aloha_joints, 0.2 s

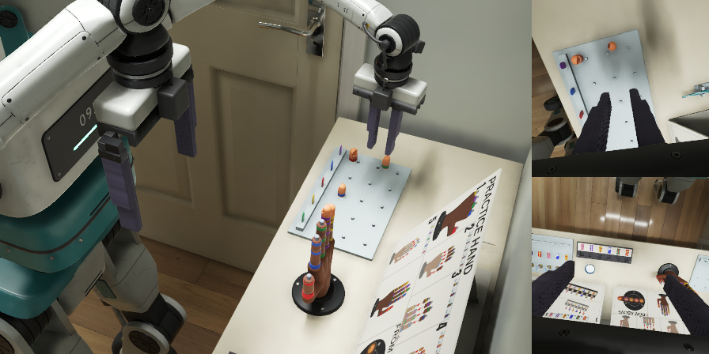R joints 143 30 -97 87 -44 111 -117, 360 -139 477, 0 0 -100, 0 100 0, 128. L joints 111 57 -122 79 -76 78 101, 511 417 132, 0 -1 -100, 99 -12 0, 27. Torso joints 371. Base. Camera 729 -650 1094, -29 65 -70, 92 40 -1
[1.929, 0.988, -2.138, 1.385, -1.319, 1.355, 1.766, 0.21, 2.487, 0.519, -1.694, 1.514, -0.772, 1.933, -2.044, 1.00, 0.371, 0.000, 0.000, 0.000]

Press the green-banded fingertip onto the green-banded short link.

[1.888, 1.011, -2.152, 1.313, -1.322, 1.318, 1.960, 0.21, 2.487, 0.518, -1.694, 1.513, -0.772, 1.933, -2.045, 1.00, 0.371, 0.000, 0.000, 0.000]
